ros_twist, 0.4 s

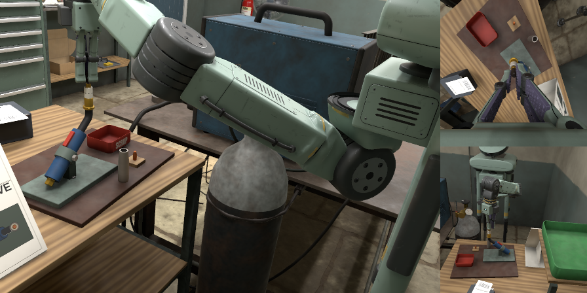R 788 104 253, 0 0 -100, -89 45 0, 9. Camera 126 675 502, 43 -80 -42, -84 -52 12

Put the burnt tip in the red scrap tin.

twist: {linear: {x: -0.014, y: 0.002, z: 0.003}, angular: {x: 0.01, y: 0.01, z: 2.07}}
gripper: {position: 0.007}
